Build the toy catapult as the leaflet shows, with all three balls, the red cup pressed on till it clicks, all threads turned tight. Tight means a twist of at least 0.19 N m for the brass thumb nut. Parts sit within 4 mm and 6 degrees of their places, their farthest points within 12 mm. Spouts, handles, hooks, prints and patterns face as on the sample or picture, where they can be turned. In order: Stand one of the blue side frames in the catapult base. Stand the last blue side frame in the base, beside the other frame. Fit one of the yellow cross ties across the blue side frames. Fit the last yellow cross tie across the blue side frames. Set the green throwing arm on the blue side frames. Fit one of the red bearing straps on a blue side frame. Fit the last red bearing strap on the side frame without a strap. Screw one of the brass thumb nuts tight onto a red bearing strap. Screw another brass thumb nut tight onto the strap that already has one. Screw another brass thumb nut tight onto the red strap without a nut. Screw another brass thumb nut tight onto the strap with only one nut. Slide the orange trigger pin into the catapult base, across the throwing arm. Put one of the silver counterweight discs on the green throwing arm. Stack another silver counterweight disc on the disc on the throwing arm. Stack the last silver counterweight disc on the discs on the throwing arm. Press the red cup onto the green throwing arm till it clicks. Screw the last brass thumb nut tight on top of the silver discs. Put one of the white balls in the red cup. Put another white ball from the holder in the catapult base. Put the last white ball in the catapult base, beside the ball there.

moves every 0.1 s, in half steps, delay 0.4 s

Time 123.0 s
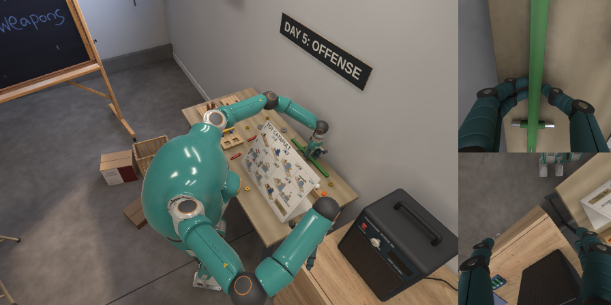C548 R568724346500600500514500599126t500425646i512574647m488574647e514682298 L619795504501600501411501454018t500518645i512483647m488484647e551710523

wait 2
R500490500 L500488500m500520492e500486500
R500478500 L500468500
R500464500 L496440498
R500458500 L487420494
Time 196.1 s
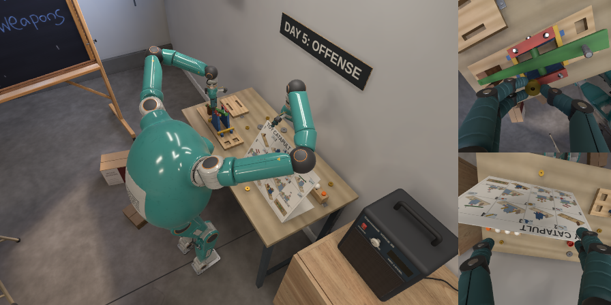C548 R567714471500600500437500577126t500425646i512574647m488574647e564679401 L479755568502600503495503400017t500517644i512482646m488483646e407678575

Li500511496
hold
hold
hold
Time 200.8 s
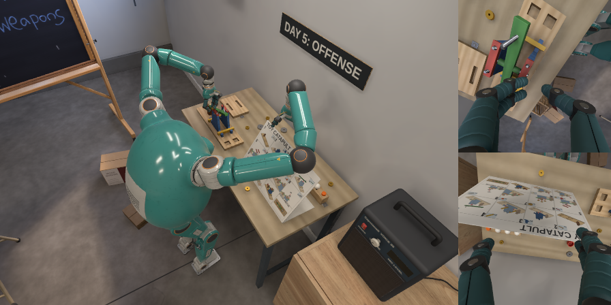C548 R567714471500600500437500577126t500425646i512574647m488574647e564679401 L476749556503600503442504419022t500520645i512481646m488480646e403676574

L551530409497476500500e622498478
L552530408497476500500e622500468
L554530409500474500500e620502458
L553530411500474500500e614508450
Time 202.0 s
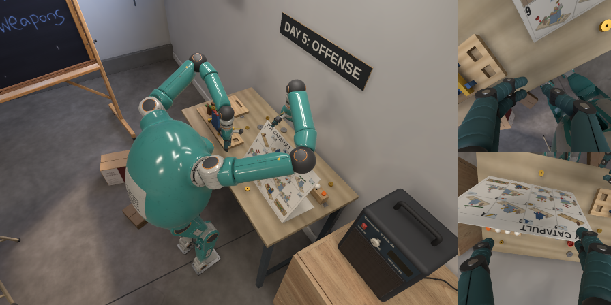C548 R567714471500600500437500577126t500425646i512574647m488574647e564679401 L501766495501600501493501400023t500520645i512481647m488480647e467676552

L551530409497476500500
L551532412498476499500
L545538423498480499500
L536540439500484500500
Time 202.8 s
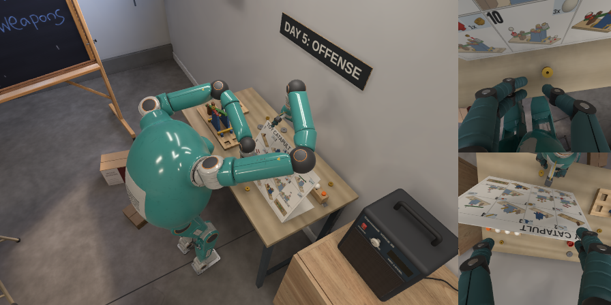C548 R567714471500600500437500577126t500425646i512574647m488574647e564679401 L524780456500600500528500404023t500520645i512481647m488480647e491691516

hold
hold
L498510499t500504501i500496500m500496500
L500520497
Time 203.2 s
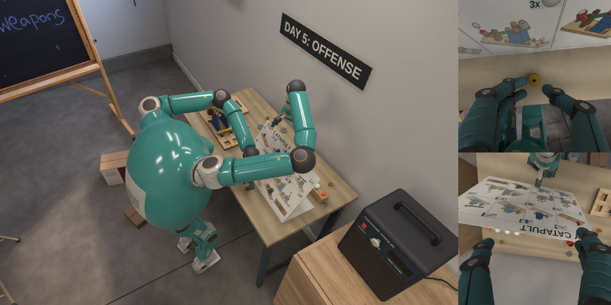C548 R567714471500600500437500577126t500425646i512574647m488574647e564679400 L526787452499600500532500405023t500520645i512481647m488480647e493697510

L500528497t500503500
L500528497
L498526499
L498520499
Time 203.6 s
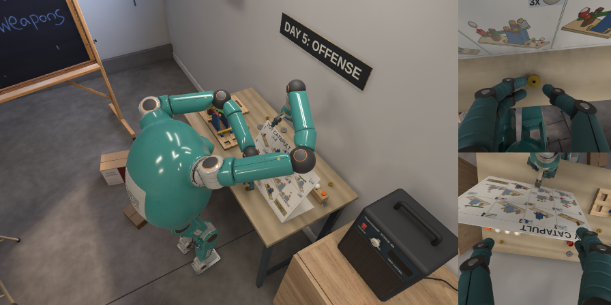C548 R567714471500600500437500577126t500425646i512574647m488574647e564679400 L526788451500600500532500405026t500522646i512479647m488479647e493697510

L500512500
hold
hold
Lt500496500i500504500m500505500
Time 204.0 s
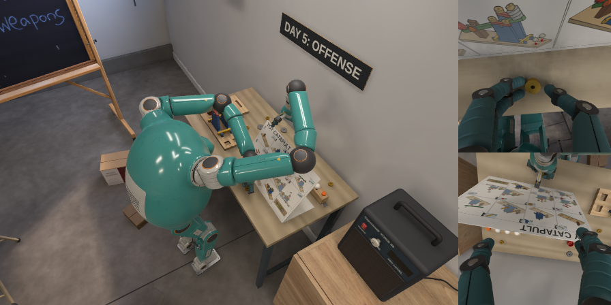C548 R567714471500600500437500577126t500425646i512574647m488574647e564679400 L526794451500600500532500405030t500524645i512477647m488477647e493701508

Li500505500
Lt500495500m500505500
Lt500495500i500505500m500505500
Lt500495500i500505500m500505500
Lt500501500i500501500m500505500
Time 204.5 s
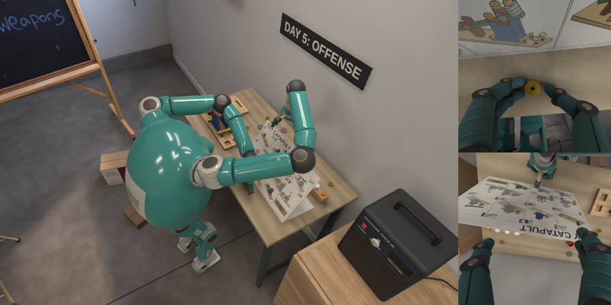C548 R567714471500600500437500577126t500425646i512574647m488574647e564679400 L526795451500600500532500405029t500524645i512477646m488477647e494702508

Lt500499500m500501500
Lt500495498i500504498m500503498
Lt500490497i500507498m500506498
Lt500488495i500509497m500508497
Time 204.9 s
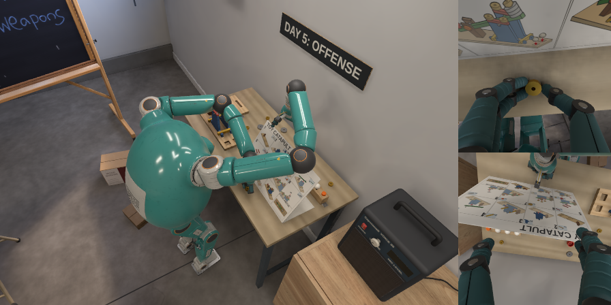C548 R567714471500600500437500577126t500425646i512574647m488574647e564679400 L526795451500600500532500405020t500519646i512481647m488483647e494702508

hold
Lt500490496
hold
hold
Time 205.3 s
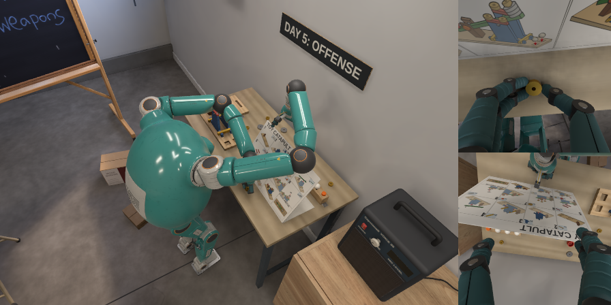C548 R567714471500600500437500577126t500425646i512574647m488574647e564679400 L526795451500600500532500405018t500518645i512482646m488484646e494702508

L500484500
L499464504
L492446525500496500500
L481440547500492500500
L473444572500488500500
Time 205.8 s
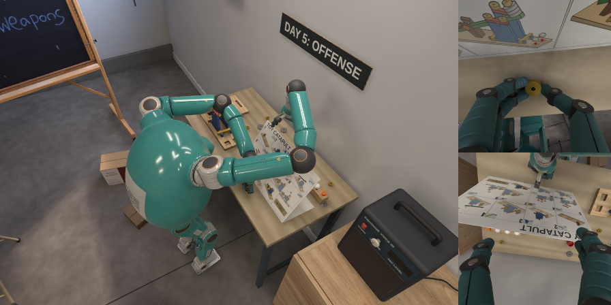C548 R567714471500600500437500577126t500425646i512574647m488574647e564679400 L526795451500600500532500405016t500517645i512483646m488485646e494702508

L466452589500486500500
L464458595500484500500e458448586
L464458598502484501500e453450583
L465456596500484503500e445456582
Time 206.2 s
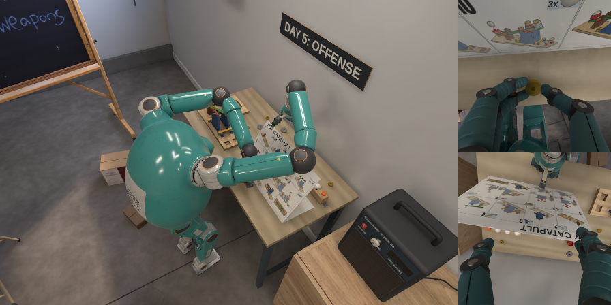C548 R567714471500600500437500577126t500425646i512574647m488574647e564679400 L524785456500600500534500406017t500517645i512482646m488485646e492694515

L464458595500484503500
L464456595500484500500
L464458595500484500500
L464458598502484501500
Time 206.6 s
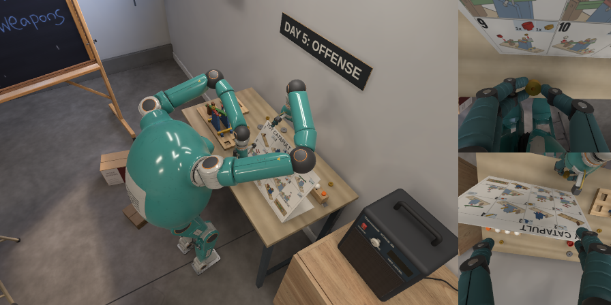C548 R567714471500600500437500577126t500425646i512574647m488574647e564679400 L517775476501600500545500411017t500517645i512482646m488485646e483683534

L464458595502486501500e415470556
L464456595502484501500
L465456594502484501500
L465460596500484503500
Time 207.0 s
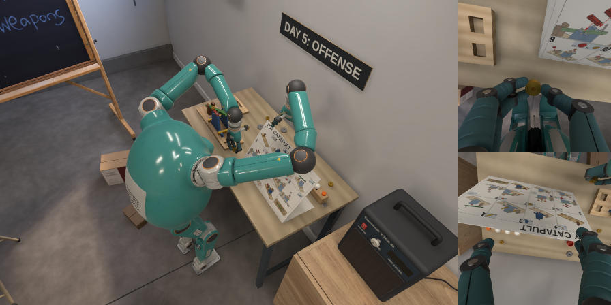C548 R567714471500600500437500577126t500425646i512574647m488574647e564679400 L509765497501600499556499417017t500517645i512482646m488485646e468675551

L465458596502484501500
L464458595500484500500
L464456595500486500500e409492520
L465458594502486501500e417494514
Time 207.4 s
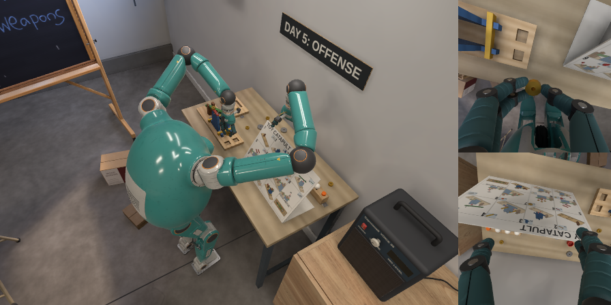C548 R567714471500600500437500577126t500425646i512574647m488574647e564679400 L501756518500600500565500424017t500517645i512482646m488485646e448670563

L468464593502484501500e430496508
L472496579500486503500
L476526561502490501500
L487540534
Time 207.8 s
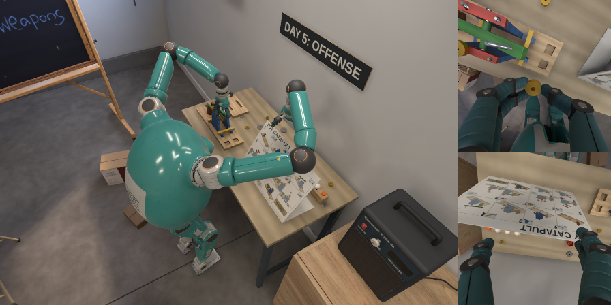C548 R567714471500600500437500577126t500425646i512574647m488574647e564679400 L492747539500600499573499432017t500517645i512482646m488485646e427669570

L497536510
L500522500500500500500
hold
hold
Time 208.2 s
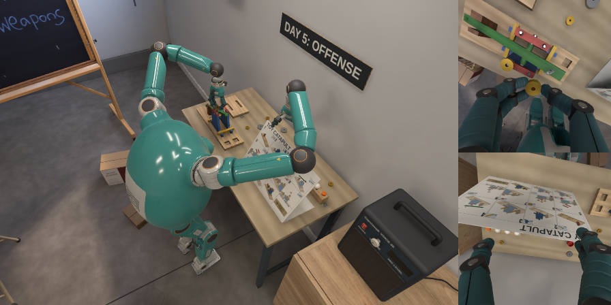C548 R567714471500600500437500577126t500425646i512574647m488574647e564679401 L486745556499600500580500440017t500517645i512482646m488485646e415671572

hold
L498500499
L498502496503500500500
L500506497
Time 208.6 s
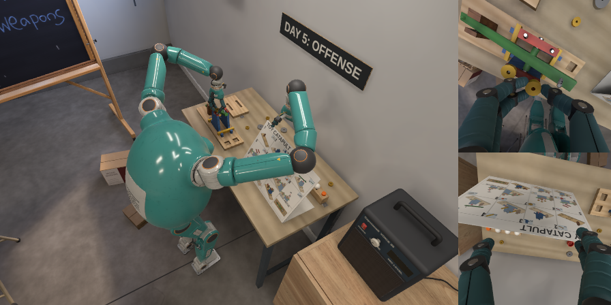C548 R567714471500600500437500577126t500425646i512574647m488574647e564679400 L485750558500600500580500440017t500517645i512482646m488485646e415673573

L498510499
L500512500
L500512500
L500512500
L500510500500508500500
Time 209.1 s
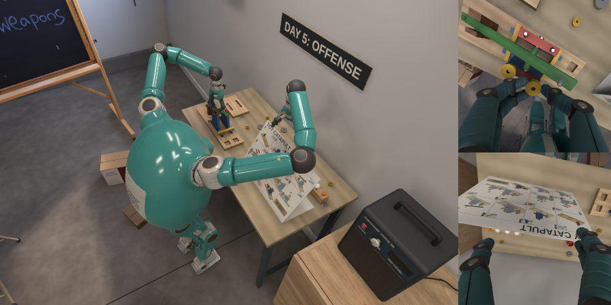C548 R567714471500600500437500577126t500425646i512574647m488574647e564679401 L485751557500600501580501440017t500517645i512482646m488485646e415673573

L500506500500548500500
L500502500500592500500t500492498i500507498m500506498e499504502
L497502500500612500500t500494498i500506498m500505498
L497502500500618500500t500493498i500507498
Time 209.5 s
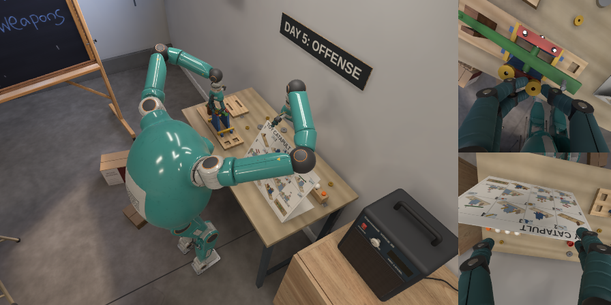C548 R567714471500600500437500577126t500425646i512574647m488574647e564679401 L485753557500600501580501440017t500517645i512482646m488485646e416674573

L497502500502618501500t500493498i500506498e497508503
L500502500502616501500i500507498
L500502500500618500500t500491497i500508498m500506498
L499502502499610502500t500490497m500507498e493504502
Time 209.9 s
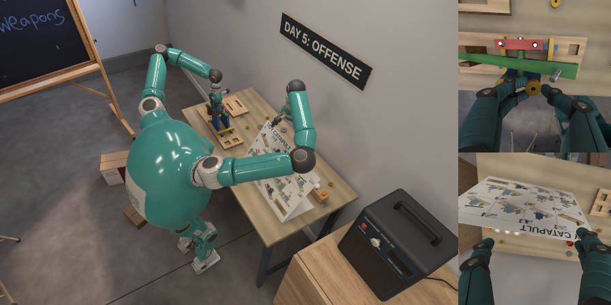C548 R567714471500600500437500577126t500425646i512574647m488574647e564679400 L485754557500600502536502407017t500517645i512482646m488485646e415675574

L500502500500570500500
Li500509497
Lt500492497i500508497m500506498
L500502500499500502500
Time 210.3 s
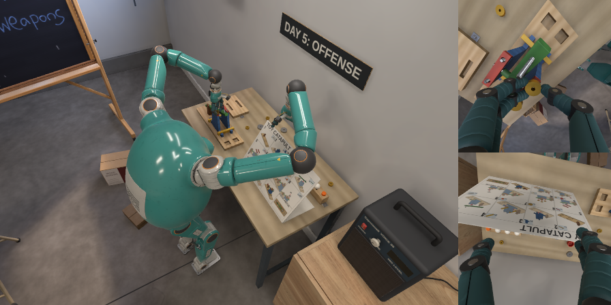C548 R567714471500600500437500577126t500425646i512574647m488574647e564679401 L485754557501600502452503413017t500517645i512482646m488484646e414677575

Li500507498
hold
L500500500500500500500t500491497i500508498m500507498
hold
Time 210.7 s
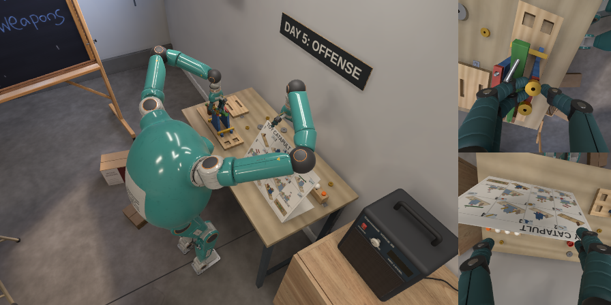C548 R567714471500600500437500577126t500425646i512574647m488574647e564679401 L484754558502600502427503432016t500517645i512483646m488484646e414677575

hold
hold
L500500500
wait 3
Lm500506498
L501502498500496500500t500496499i500504499m500503499
L501502498500484500500t500501500i500499500m500499500
L500500497501444498500t500502500i500498500m500498500
L501498496503404497500t500502500i500496500m500497500
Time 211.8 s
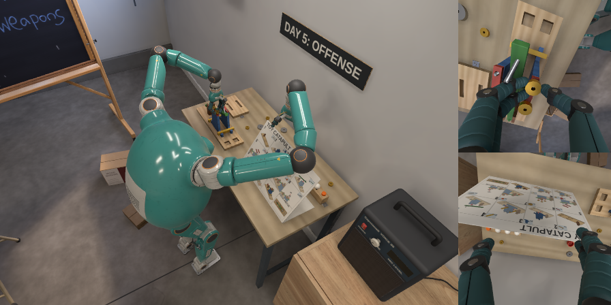C548 R567714471500600500437500577126t500425646i512574647m488574647e564679400 L484754558501600502427502432017t500517645i512482646m488485646e414677575

L503498497501386498500t500502500e510488495
L504500498500382500500i500499500
L503500500500382500500
L502500501500380500500e512490495
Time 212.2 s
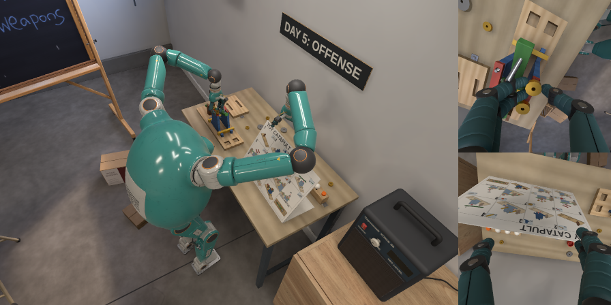C548 R567714471500600500437500577126t500425646i512574647m488574647e564679400 L484754557502600502442503419020t500519646i512482646m488483647e414677575

L503500503500380500500
L503500503500388500500m500499500
L502500501500430500500t500501500
L500500500
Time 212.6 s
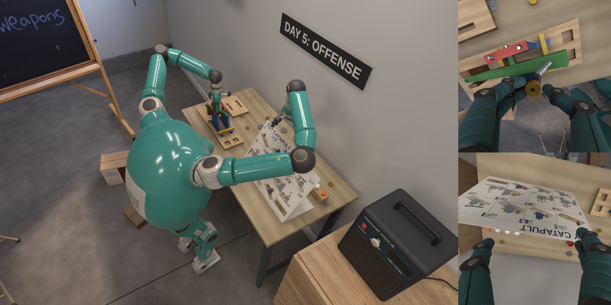C548 R567714471500600500437500577126t500425646i512574647m488574647e564679400 L485754557500600503524503403024t500521646i512479646m488480647e416675574

Lm500499500
L500500500500500500500
L500500500500502500500t500495500i500504500m500504500
L500500497500508500500t500496499i500501500m500502500
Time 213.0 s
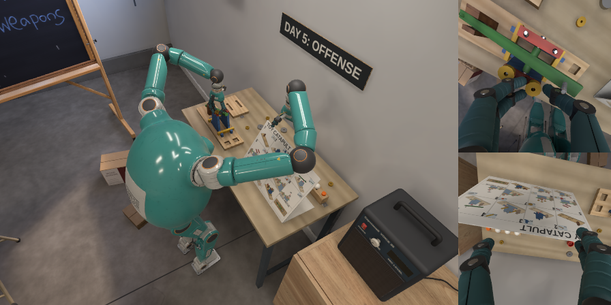C548 R567714471500600500437500577126t500425646i512574647m488574647e564679400 L485754557498600502583503445025t500521646i512479646m488480647e417674573

L500500497500522500500t500493498i500504499m500505499
L500502497500560500500t500498500i500501500m500501500e500500500
L498502499500598500500t500496499i500504499m500503499
L498502499500612500500t500493498i500507498m500505498
L498502499500616500500t500493497i500508497m500505498e492508503
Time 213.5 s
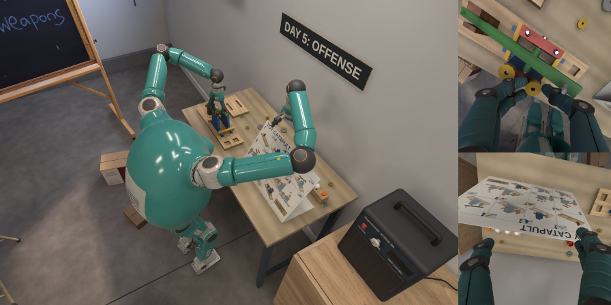C548 R567714471500600500437500577126t500425646i512574647m488574647e564679400 L485754557498600502583503444021t500519646i512481647m488481647e417674573

L497500500500616500500
L498500499500616500500t500493497i500509497m500505498e490506502
L498500499500618500500i500509497m500506498
L498500499500608500500t500492497i500510497
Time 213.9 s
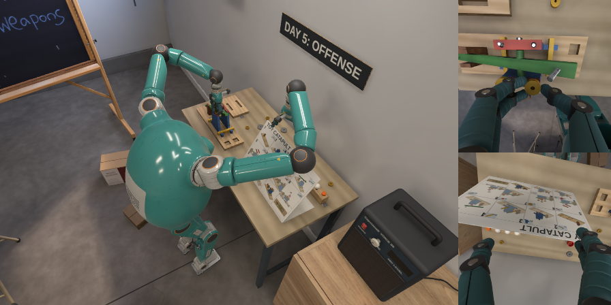C548 R567714471500600500437500577126t500425646i512574647m488574647e564679400 L485754557500600503535503406018t500517645i512480647m488483646e416675574

L498502499500568500500
hold
L501500498
hold
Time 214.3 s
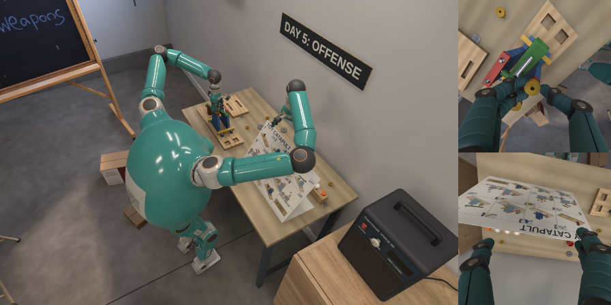C548 R567714471500600500437500577126t500425646i512574647m488574647e564679400 L485754557502600503451504413017t500516645i512481646m488484646e414677575

L500500500500500500500
hold
hold
L501500498
Lt500493498i500508498m500505499
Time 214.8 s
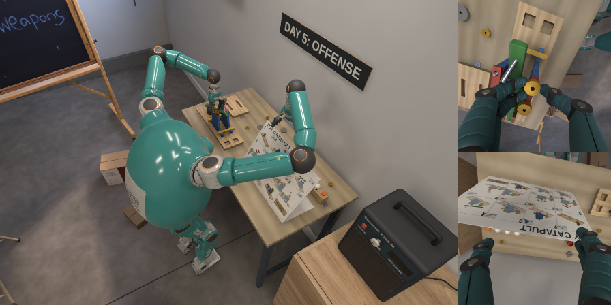C548 R567714471500600500437500577126t500425646i512574647m488574647e564679400 L484754557503600503427504431016t500516645i512481646m488484646e413678575

L501500498500496500500t500497499i500503499m500502499
L501500498500490500500t500501500i500499500m500499500
L503500497500454500500t500502500i500498500m500498500
L503500497500410500500i500498500m500498500
L504498498500386500500i500498500e511488496
L503498500500382500500
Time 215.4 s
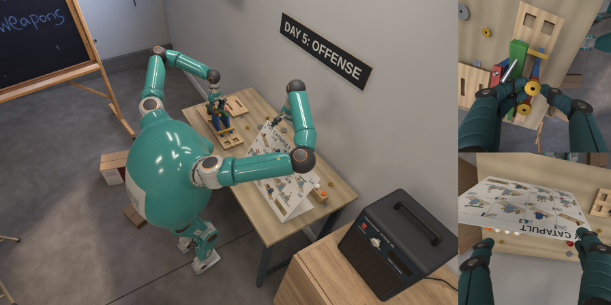C548 R567714471500600500437500577126t500425646i512574647m488574647e564679400 L484754557503600503429504430017t500517645i512481646m488483646e413678575

L503500500500382500500i500501500
L503500500498380499500e512490495
L503500503498380499500
L503500503500382500500m500502499
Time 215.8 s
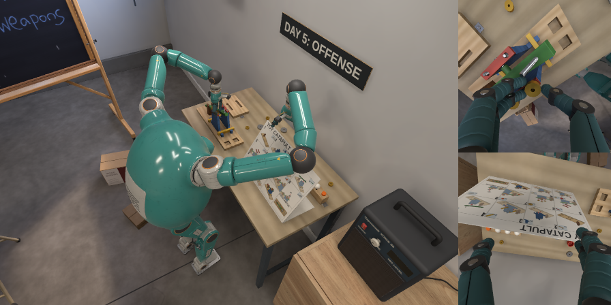C548 R567714471500600500437500577126t500425646i512574647m488574647e564679400 L485754557501600504487504401022t500519645i512479646m488480646e415677575

L500502500500420500500
L500500500500468500500
hold
hold
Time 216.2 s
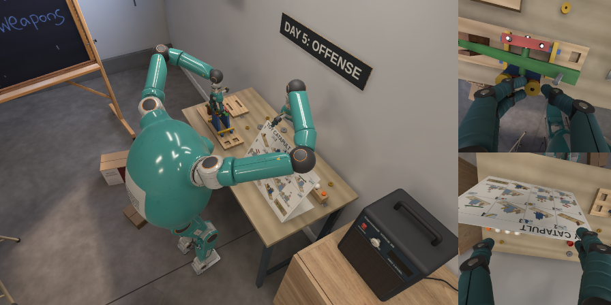C548 R567714471500600500437500577126t500425646i512574647m488574647e564678400 L485754557499600503569503427022t500519645i512480646m488480646e417675574

L500500500500508500500t500499500i500499500m500503501
L500500500500524500500
L498500499500558500500i500501500m500499501e497500500
L498502499500592500500t500496499i500504499m500501499
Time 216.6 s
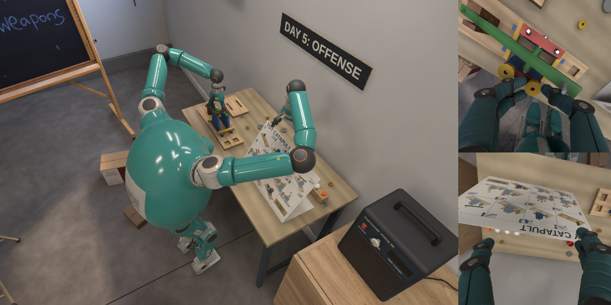C548 R567714471500600500437500577126t500425646i512574647m488574647e564678400 L485754557498600502584502447021t500519645i512480646m488481646e417675574

L498502499500608500500t500495498i500505499m500502499
L497502500500612500500t500494498i500506499e492508503
L497500500500612500500
L497500500500612500500t500494498i500507498m500504499e490506502
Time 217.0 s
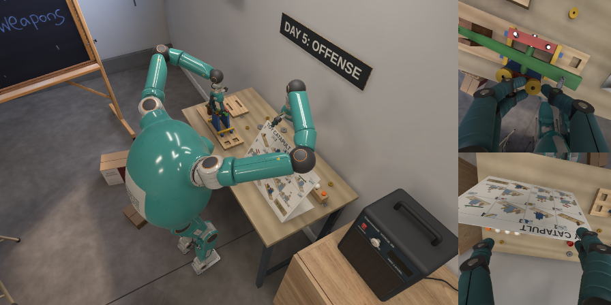C548 R567714471500600500437500577126t500425646i512574647m488574647e564678400 L485754557499600503564503423020t500518645i512479646m488482647e417675574

L497500500500612500500t500494498i500508498
L498500499500604500500
L498502499500566500500t500493498m500504499
L501502498500524500500t500492497i500509497m500505498
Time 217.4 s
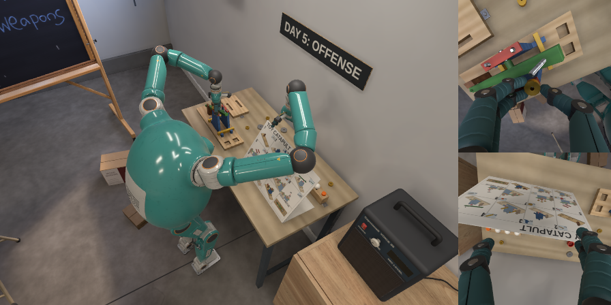C548 R567714471500600500437500577126t500425646i512574647m488574647e564679401 L485754557501600503486504401018t500516644i512480647m488482646e415677575

Lt500491497m500506498
L501500498500500500500
L500500500
hold
